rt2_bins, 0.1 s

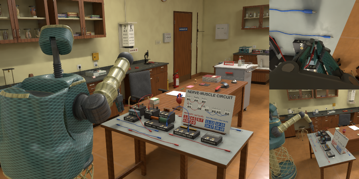R 881 109 123, 22 -11 -97, 46 89 0, 11. Base. Camera -901 -941 817, 87 44 -24, 44 -90 -4

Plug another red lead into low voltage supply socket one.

0 133 125 128 121 115 130 255 128 128 128
